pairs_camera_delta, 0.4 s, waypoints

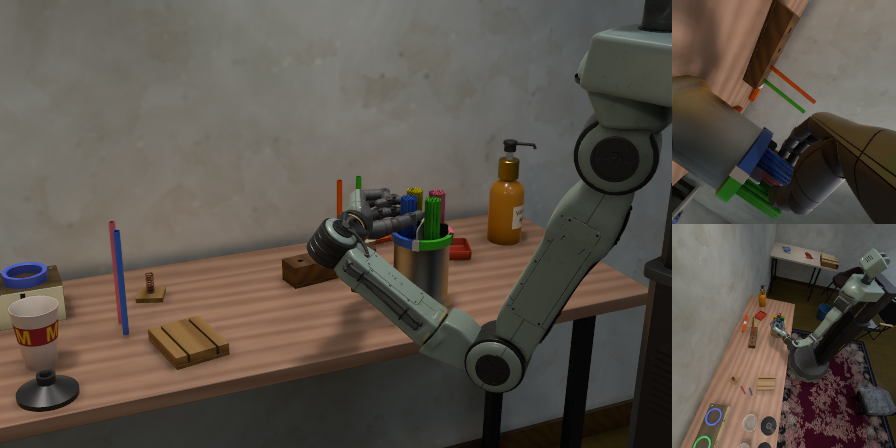R 140 -23 1765, 89 -17 43, -46 -30 83, 42, tips 17 24 148, 27 85 150, 6 85 149, -13 45 71. Camera 814, 0 -93 -36

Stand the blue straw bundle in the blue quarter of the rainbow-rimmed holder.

position x=-12 y=-11 z=-11 grip=-1 thumb thumb_x=+0 thumb_y=+0 thumb_z=+0 index index_x=+0 index_y=+0 index_z=+0 middle middle_x=+0 middle_y=+0 middle_z=+0 ring ring_x=+0 ring_y=+1 ring_z=+0
